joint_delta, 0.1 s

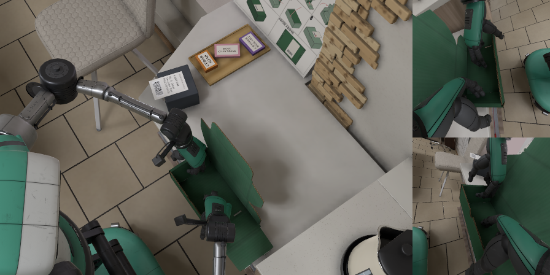R joints 46 46 -56 111 63 -61 8, 435 -65 746, -24 8 -97, 67 73 -11, 96, tips 15 -12 123, 24 105 124, 6 106 126, -10 41 66, -21 39 60. L joints 83 41 -87 100 78 -72 -2, 469 101 785, -22 35 -91, -43 80 41, 45, tips 15 -17 125, 24 -75 125, 7 -80 126, -10 -40 66, -21 -39 60. Torso joints 198. Base. Camera 292 -386 2041, 20 37 -90, 82 -56 -5

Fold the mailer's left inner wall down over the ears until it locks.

R506488489480504477500500t500500500i500501500m498496501r500500500l501499501 L468545523517533572370496t501496499i500502500m500502499r500500500l500500499 B500500500
